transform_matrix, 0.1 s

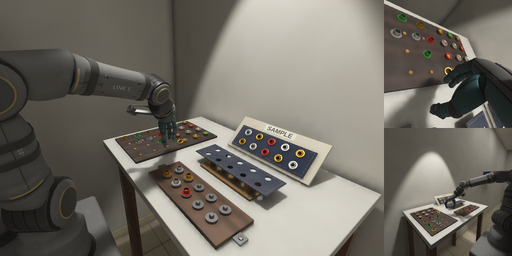R 410 99 60, 0 0 -100, 77 64 0, 43, tips 13 11 105, 18 67 105, 3 67 105. Base. Camera 106 -458 359, 54 75 -38, 81 -58 0
matrix: -0.642 0.767 -0.001 0.410 0.767 0.642 -0.002 0.099 -0.001 -0.002 -1.000 0.060; gripper: 0.043; thumb: 0.013 0.011 0.105; index: 0.018 0.067 0.105; middle: 0.003 0.067 0.105
base: 0.000 0.000 0.000

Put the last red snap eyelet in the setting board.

matrix: -0.643 0.766 0.002 0.431 0.766 0.643 0.004 0.166 0.002 0.004 -1.000 0.060
